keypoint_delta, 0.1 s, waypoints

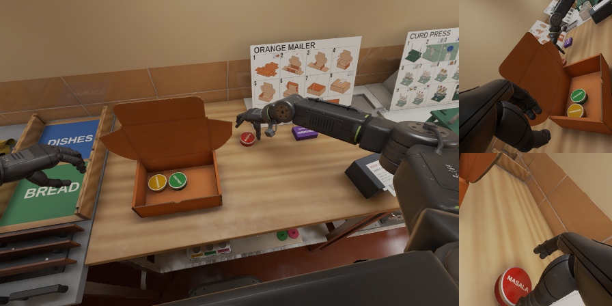R 69 560 505, -10 99 8, -80 -12 58, 80, tips 12 -7 104, 20 86 106, 5 86 105, -9 34 55, -18 33 50. L -339 390 221, 12 98 17, -60 21 -77, 24, tips 13 -22 104, 17 -58 105, 4 -58 105, -11 -58 102, -23 -60 92. Base. Head -10 54. Camera 624, 0 81 59, 100 0 0

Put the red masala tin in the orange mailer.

R501544499496499503503500498t500501500i500499500m500499500r500500500l500500498 L500500500497501496503499503t500500500l500500500 B500500500 E499499
